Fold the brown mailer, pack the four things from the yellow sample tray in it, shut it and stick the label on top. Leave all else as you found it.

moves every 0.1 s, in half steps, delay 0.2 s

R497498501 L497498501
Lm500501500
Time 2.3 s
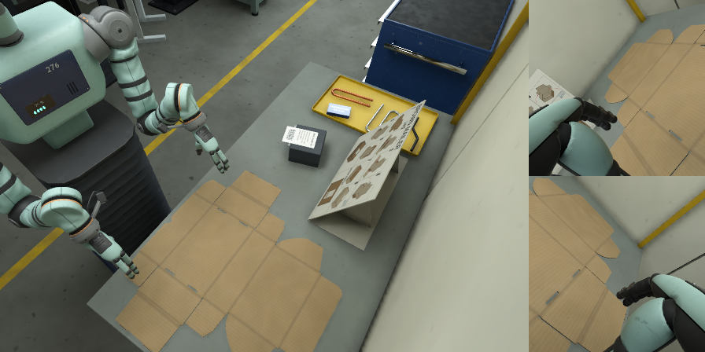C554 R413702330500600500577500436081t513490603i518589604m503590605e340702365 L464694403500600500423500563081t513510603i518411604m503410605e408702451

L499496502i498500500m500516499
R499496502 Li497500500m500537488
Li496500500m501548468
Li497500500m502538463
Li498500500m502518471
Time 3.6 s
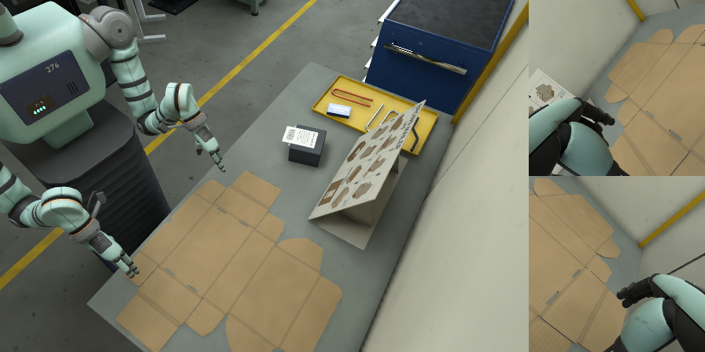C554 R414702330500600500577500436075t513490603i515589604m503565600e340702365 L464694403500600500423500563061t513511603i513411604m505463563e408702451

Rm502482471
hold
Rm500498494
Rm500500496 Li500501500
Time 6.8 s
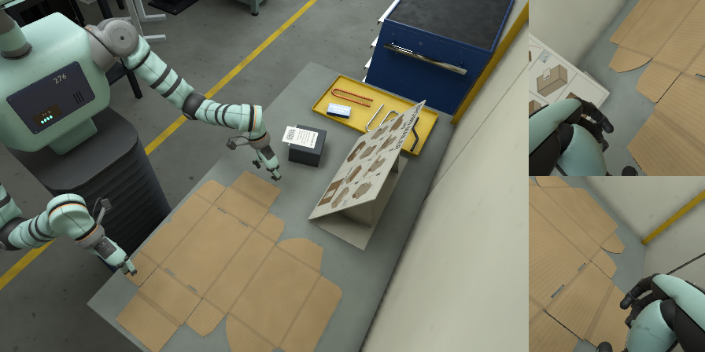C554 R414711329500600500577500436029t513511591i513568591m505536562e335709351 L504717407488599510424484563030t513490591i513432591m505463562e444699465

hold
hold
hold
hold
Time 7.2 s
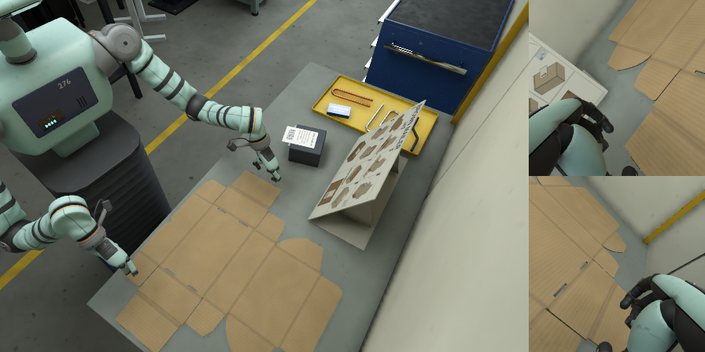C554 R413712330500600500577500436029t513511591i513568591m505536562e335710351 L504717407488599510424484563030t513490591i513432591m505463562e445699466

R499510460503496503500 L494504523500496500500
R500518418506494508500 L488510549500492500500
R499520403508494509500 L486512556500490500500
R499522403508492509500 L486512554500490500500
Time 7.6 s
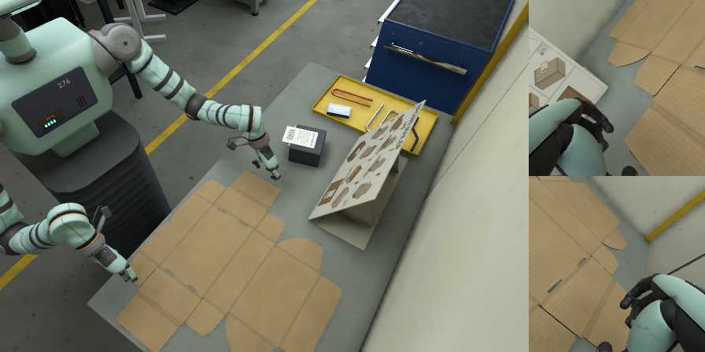C554 R414714321497600502579504438029t513511591i513568591m505536562e334708345 L503719413487599509422484560030t513490591i513432591m505463562e443701470

R499522403506492508500 L487516544500492500500
R499522407506492508500 L491522533500494500500
R500528424504494506500 L496526520
R499536445503496503500 L497530508
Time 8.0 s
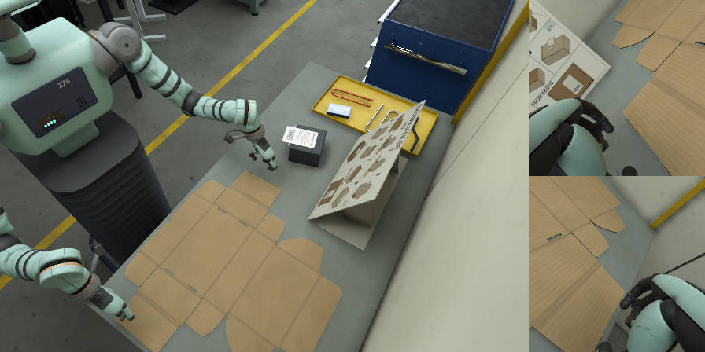C554 R413721298488599508582514444029t513511591i513568591m505536562e335701334 L501724423487599508418485555030t513490591i513432591m505463562e438705477

R497546470 L497534503
R497550491 L497532501
R497532501 L497518501
R499510502498500499500
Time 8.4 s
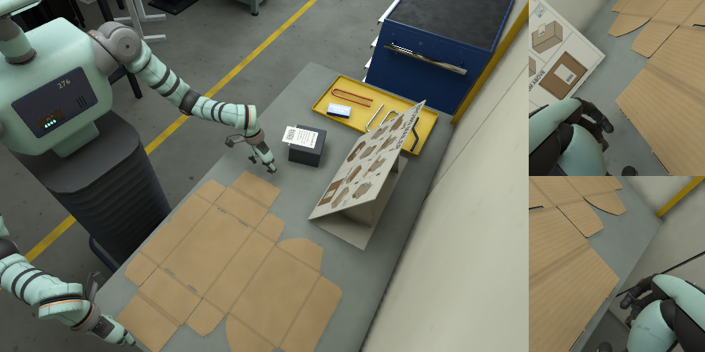C554 R413730292487599509582516445029t513511591i513568591m505536562e335699332 L501730423487599508418484555030t513490591i513432591m505463562e436706479

R499500502
hold
hold
hold
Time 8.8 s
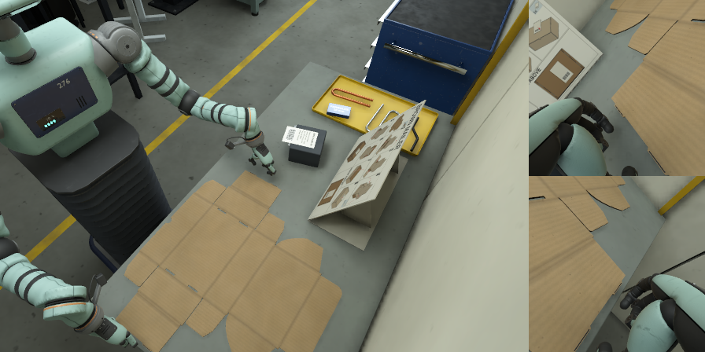C554 R413731292487599509582516445029t513511591i513568591m505536562e335699332 L501731423487599508418484555030t513490591i513432591m505463562e436706479

L497496501
L497494503
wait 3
R501512509 L496514499
R504528514 L497532497
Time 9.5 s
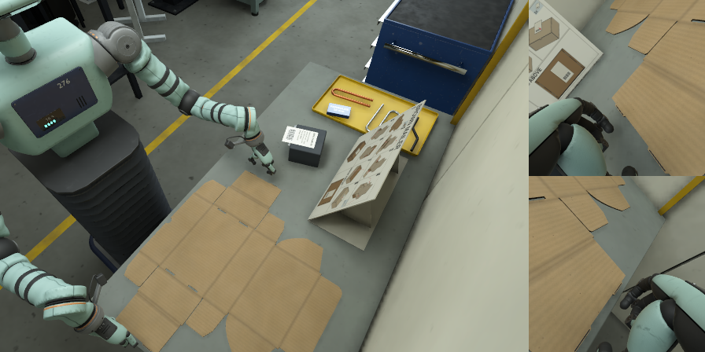C554 R413731292487599509582516445029t513511591i513568591m505536562e335700332 L500731423487599508418484555030t513490591i513432591m505463562e435706480

R503532509 L498534499
R501524504 L498524499
R497512501 L498512499
R497504501
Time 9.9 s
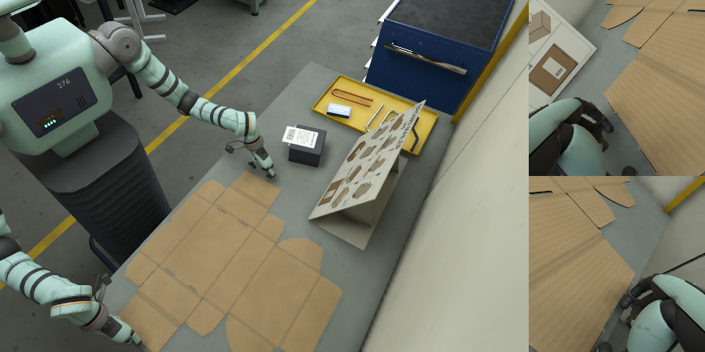C554 R414738294487599509582516445029t513511591i513568591m505536562e335701334 L500738423487599509418484555030t513490591i513432591m505463562e434707480

Ri500501501
Li500499501
L498500499502500501500
R501502504 L495500496
R504500508 L492498491
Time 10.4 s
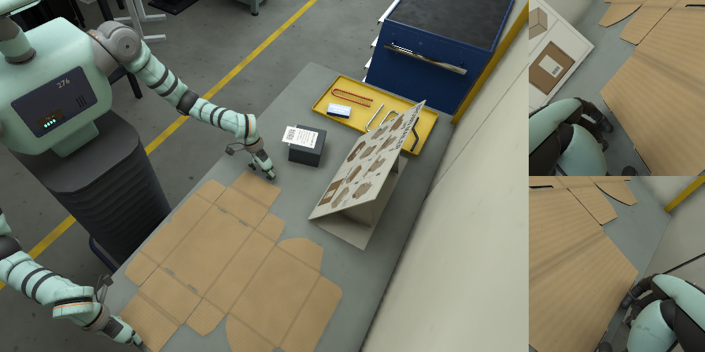C554 R414738294488599508582515445029t513511591i513568590m505536562e335701334 L500738423487599508418485555030t513490591i513432591m505463562e434707480

R505500510i500502502 L491498489
R505500510 L491498489
R503500509
Li500499501
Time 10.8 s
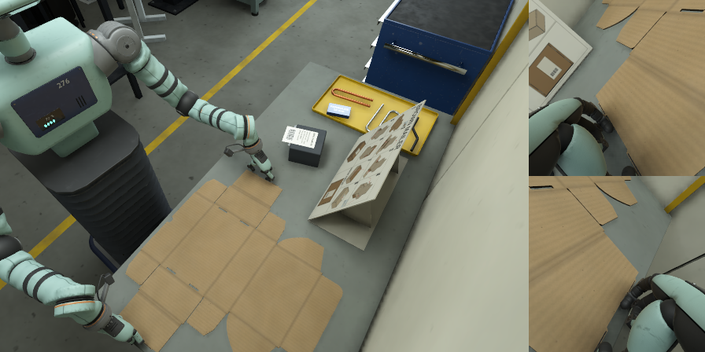C554 R415738295487599508582515445029t513511591i513568591m505536562e335701335 L499738421487599509418484554030t513490591i513432591m505463562e433707479

hold
hold
R504498508 L496496494
R504492508i500502501 L496490494
R504488508 L496488494
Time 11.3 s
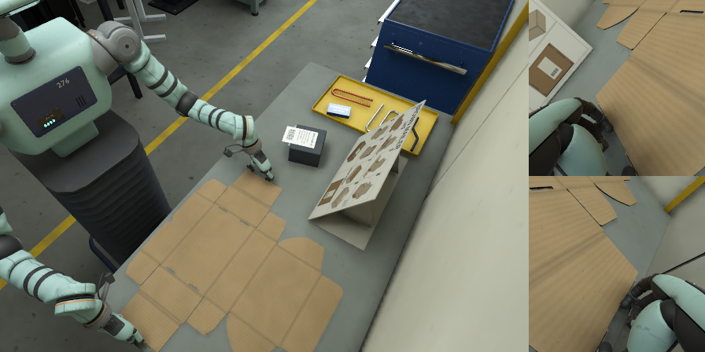C554 R415738295487599508582515444029t513511591i513569592m505536562e335701335 L499738421487599509417485554030t513490591i513431591m505463562e433707479

R503486505 L496484494
R502480507i500499500 L494480494
R503478509 L494478494i501502500
R505476510i501497499 L492478491i501502499
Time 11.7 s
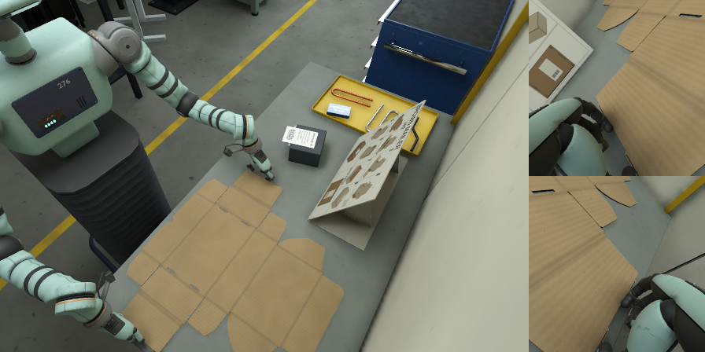C554 R415735296487599508582516444031t513511591i512572593m505536562e336701335 L499735421487599509417484554031t513490591i512429592m505463562e434707478

R504476512 L490476491i501503499
R501478517i501496499 L484478492
R495480522i501496499 L476480496
R485482531i501496499 L466482501i501503499
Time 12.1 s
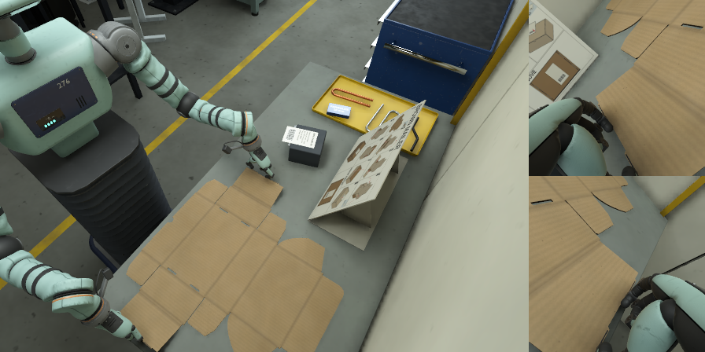C554 R415731297487599508581515444031t513511591i512571592m505536562e336701334 L498731420487599509417484554031t513490591i512430592m505463562e434707477

R477484537i501496499 L458484507i501504499
R474484540i501496499 L453484508i501504500
R477486539i501496500 L454486506
R480486529i500499500 L465486505i500501501
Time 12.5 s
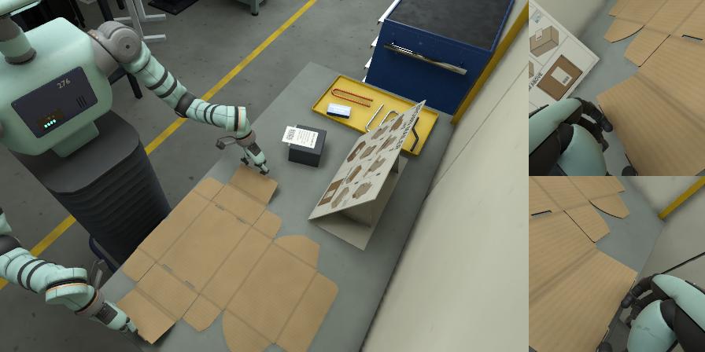C554 R411727301488599508581515444030t513511591i513569591m505536562e332703337 L492727422488599509417485554030t513490591i513431591m505463562e430709479

R489484522i500501501 L475484500i500498500
R501480522 L480480491
R509476524i500502500 L483476482
R513478523 L482478477
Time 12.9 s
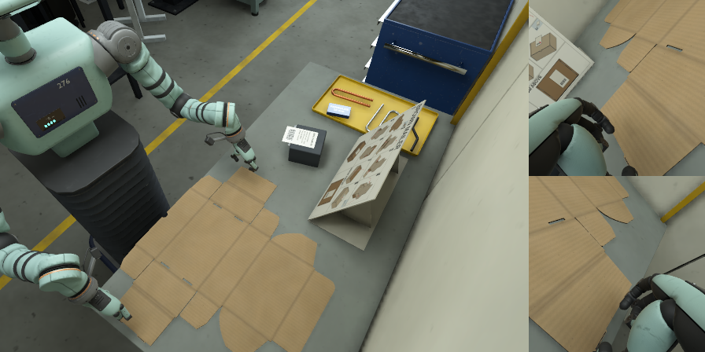C554 R408725308487599508582515445029t513511591i513567591m505536562e330705339 L485725422487599509418484555029t513490591i513432591m505463562e427710479

R513480523 L482482477
R513484523 L484484480
R512488521 L487488483
R506492513 L491492489
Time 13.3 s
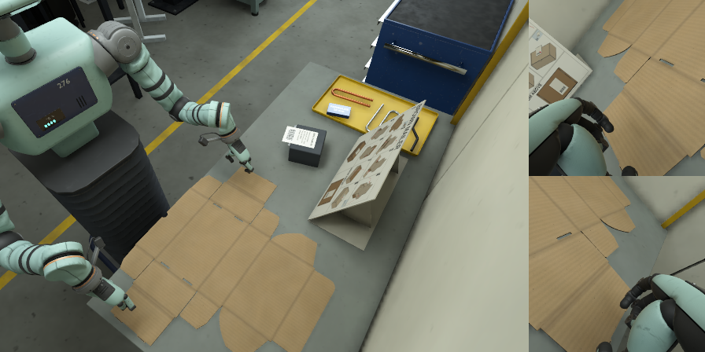C554 R412721313487599509582516445029t513511591i513569591m505536562e334705340 L481720417487599509418484555030t513490591i513431591m505463562e427711474

R499496502 L498496499
R487504487 L508504515
R479512474 L517512531
R474518464 L521518539
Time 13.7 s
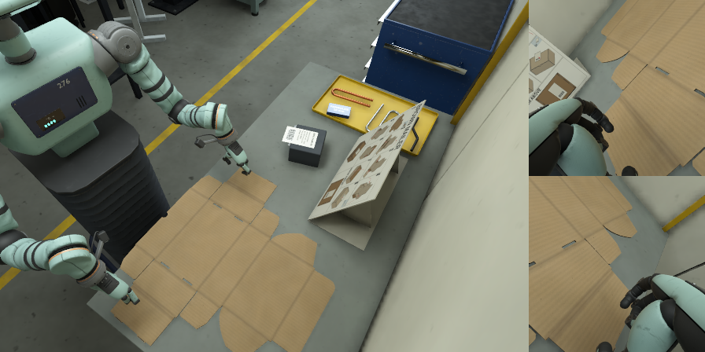C554 R412720314487599509582516445029t513511591i513569591m505536562e334705340 L481720416487599509418484555030t513490591i513431591m505463562e427711474

R475516462 L523516537
R489500471 L522500522
R508482482 L522482499
R544484487 L530482461
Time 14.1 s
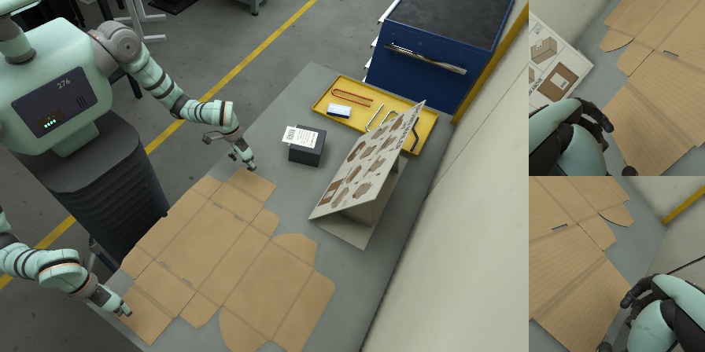C554 R408724307487599509582516445029t513511591i513569591m505536562e330704337 L485724423487599509418484555030t513490591i513431591m505463562e429710480

R580492493 L538492430
R599496495 L544498413
R598498497 L542500411
R582510502 L530510423
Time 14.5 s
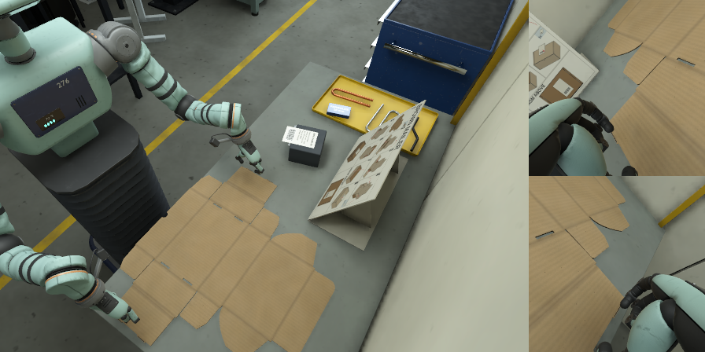C554 R420722304486599509582516445029t513511591i513569591m505536563e344699335 L493722413486599509418483555030t513490591i513431591m505463562e437705469

R563524506 L516522440
R538540513 L502540461
R518552516 L490552478
R504536512 L490536491
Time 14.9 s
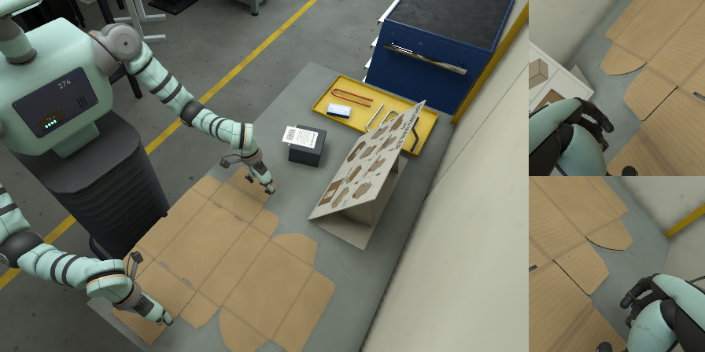C554 R437726304486599509582517445029t513511591i513569591m505536563e355694335 L499726397486599509418483555030t513490591i513431591m505463562e441702460

hold
hold
R497498501
R497494497 L503494503
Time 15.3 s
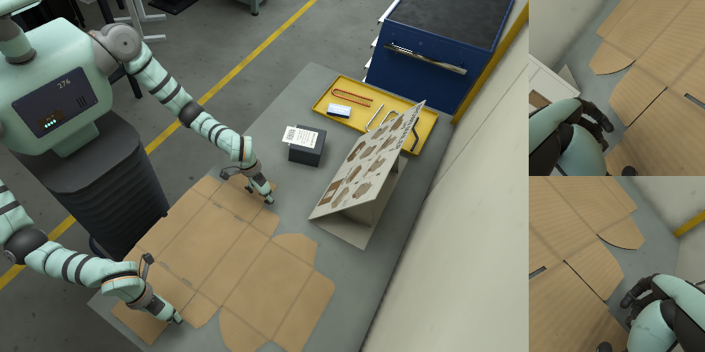C554 R438733306487599509582516445029t513511591i513569591m505536563e355695337 L498733395487599509418484555030t513490591i513431591m505463562e440703460

R499478472 L531480515
R492466449 L554468533
R458478461500502500500 L532476557
R423494485 L494492580
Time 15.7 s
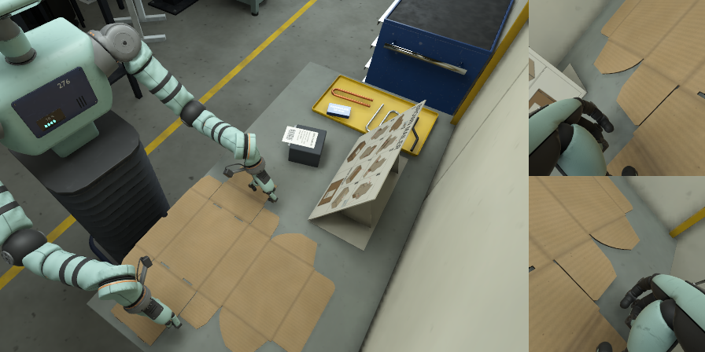C554 R437728299487599509582516445029t513511591i513569591m505536563e355692334 L506729400487599509418484555030t513490591i513431591m505463562e444700461

R399502500 L467500594
R393508505 L455506599
R408518505 L458518587
R429528504 L468530570
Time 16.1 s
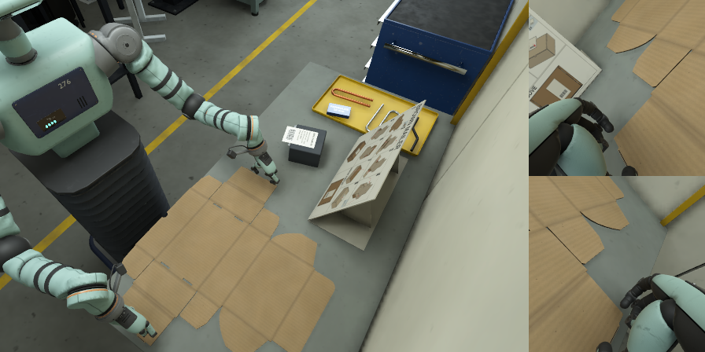C554 R416730298488599508582515444029t513511591i513569591m505536563e338700334 L499730420488599508418485555030t513490591i513431591m505463562e438705476

R461538502 L484540537
R489542503 L492542510
R503526505 L495526496500502500500
R503506509 L492506491
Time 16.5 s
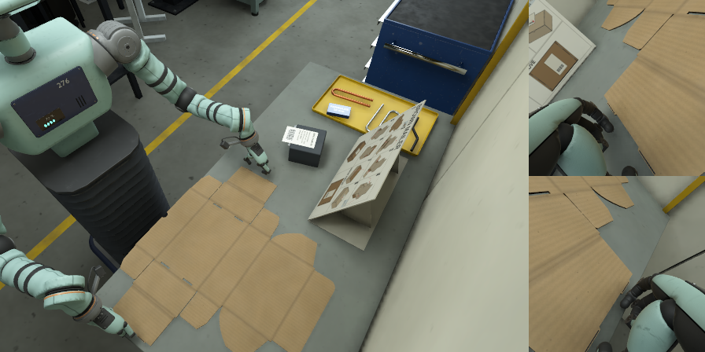C554 R410738299487599509582515444029t513511591i513568590m505536563e329703336 L496738427487599509418484555030t513490591i513432590m505463562e431708485

R504500514 L490500491i499499501
R504500512i500501502 L490500491i499499502
hold
R504502508i500501502 Li500499502
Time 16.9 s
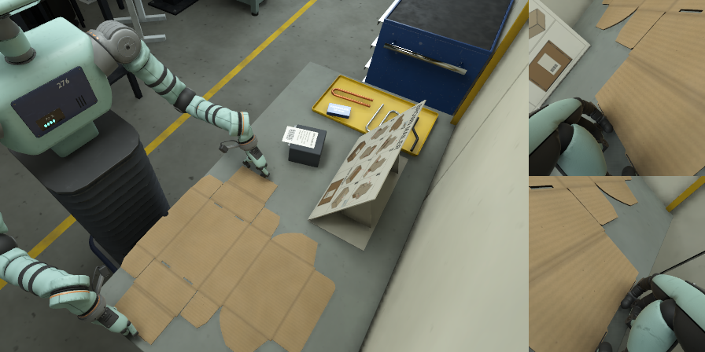C554 R410738300487599508581515444029t513511591i513568590m505536563e330704337 L495738426488599509418485555030t513490591i513432591m505463562e430708484

hold
Ri500501502
R504502508 L496502494
R504498508 L496496494
R504492508i500502502 L496490494
R504488508 L496488494i500499501
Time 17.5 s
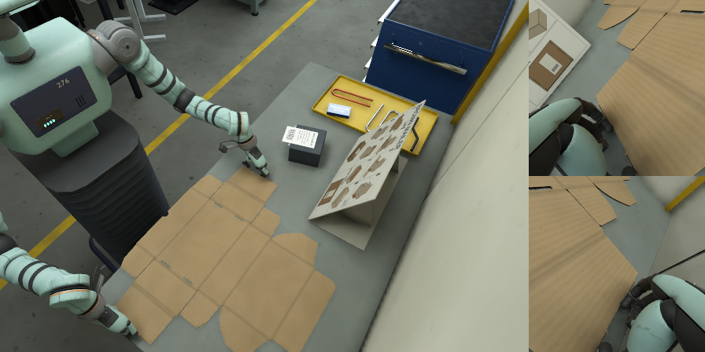C554 R410738300488599508581515443029t513511591i513568592m505536563e330704337 L495738425488599508418485555030t513490591i513432592m505463562e430708484

R502486507 L496484494i500499500
R502482507 L494480494
R503478509i501499499 L492478493i500501499
R503476511i501498498 L492476493i501502499
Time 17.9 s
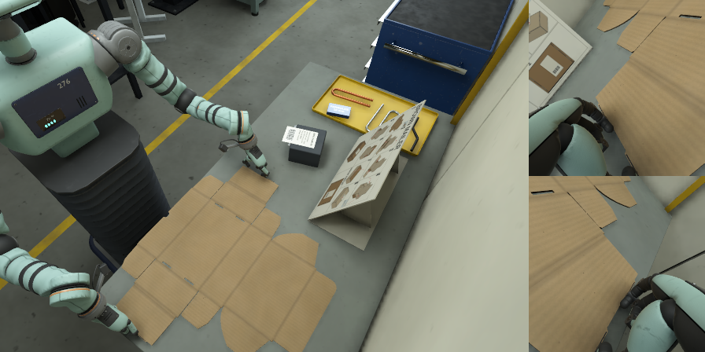C554 R411735300487599509581516444031t513511591i512571593m505536563e330704337 L495735425487599509418484555031t513490591i512429593m505463562e431708484

R506476513i501497498 L491474489i501503499
R510472516i501496498 L490472486i501503499
R513470519 L487470483i501504499
R513470523i501496499 L484470478
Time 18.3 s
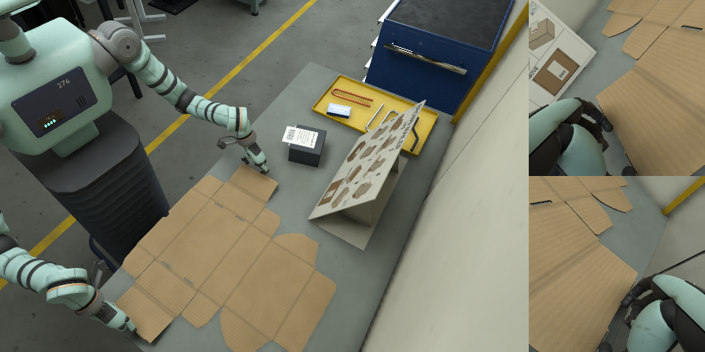C554 R411730301487599508581515443030t513511591i512571592m505536563e331703336 L494730424488599509418485554031t513490591i512429592m505463562e432708482

R516470528 L481472475i501504499
R517474531i501496500 L478474472
R518480533 L476480471i501504500
R520484534i501496501 L475484468i501504501
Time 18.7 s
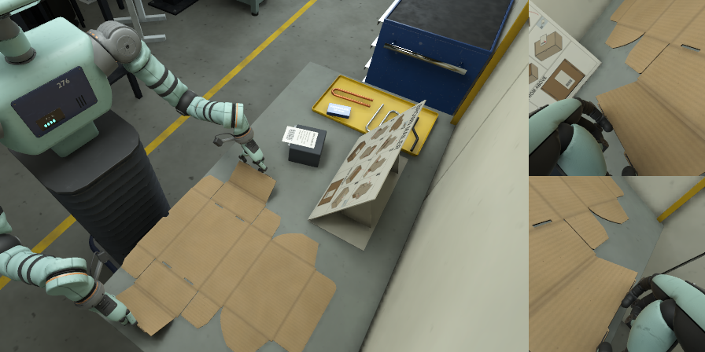C554 R414723305488599508581515443030t513511591i513570590m505536563e335702336 L492724420488599508417486554030t513490591i513430590m505463562e434707479

R520488536i501496502 L477488469
R516494533 L477492473i500503502
R512486521i500501501 L484486480i499499501
R506490515i499502500 Li499498501
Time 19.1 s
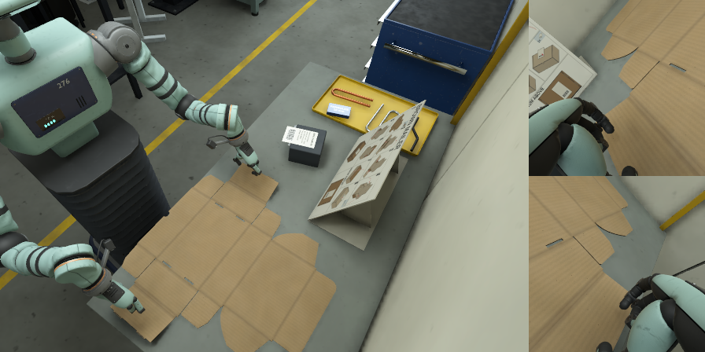C554 R418721311487599509581515444028t513511591i514566591m505536563e339703338 L488721414487599509418485555029t513490591i514434591m505463562e433708474

L494494498
R497496501i499502500
Li500499500
hold
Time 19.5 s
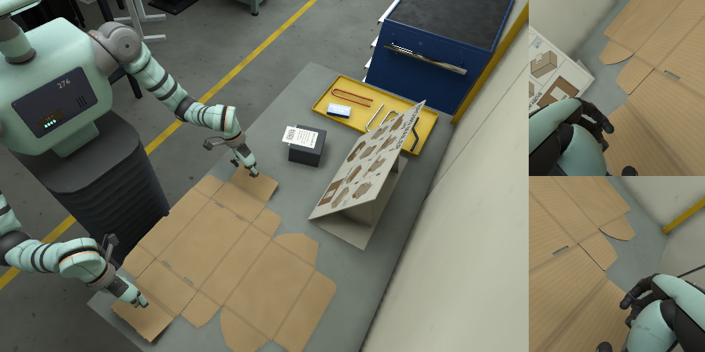C554 R419720313487599509582516444029t513511591i513569591m505536563e340703339 L487720413487599509418485556030t513490591i513432592m505463562e433708473

hold
R472514470500494500500 L522512537500506500500
R450532441500488500500 L544528571500514500500
R447540438500486500500 L548536577500514500500
R457544452500490500500 L542542564500512500500
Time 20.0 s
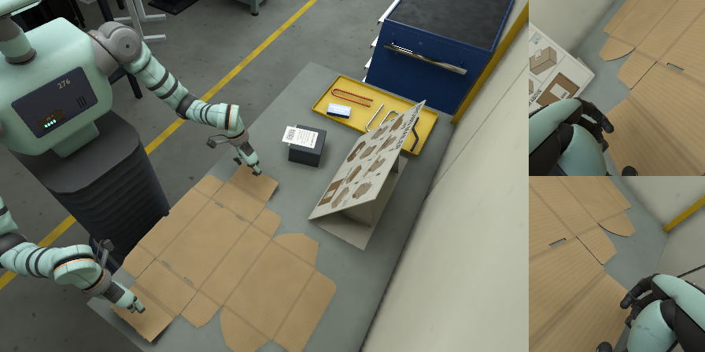C554 R414724306486599508584516448029t513511591i513569591m505536563e334702336 L491723420487599510421484560030t513490591i513431592m505463562e434707480

R475552473500494500500 L525552538e489502522
R492554493 L506556513
R504534508 L492538493
R510510516 L486512485
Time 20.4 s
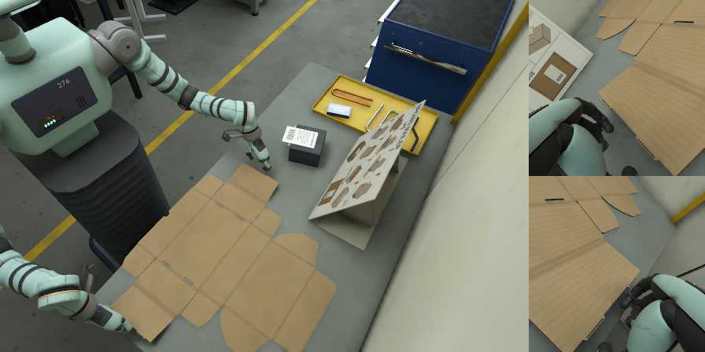C554 R408735300486599508587516453029t513511591i513569591m505536563e328703335 L498735429488599510425484564030t513490591i513431592m505463562e433707486

R508494515 L489494488
R503484511 L492484493
R502480513 L489480494500502500500
R501480515i500499500 L487480496
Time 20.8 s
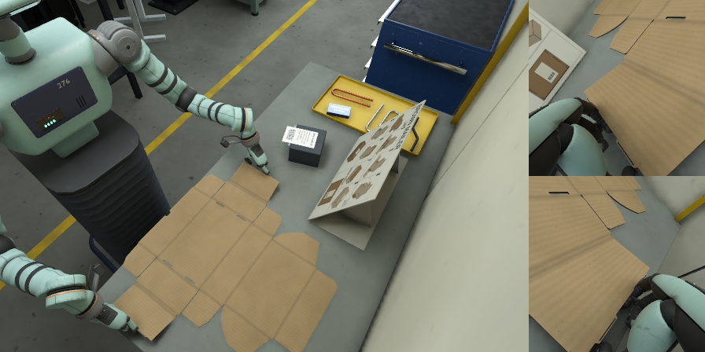C554 R409735302486599508586516452030t513511591i513569591m505536563e329703336 L496735427488599510424484563030t513490591i513431592m505463562e432707485

R496478520 L480478496
R491478527500498500500 L473476499
R488478530 L468478502
R487478532 L466480501i500501499
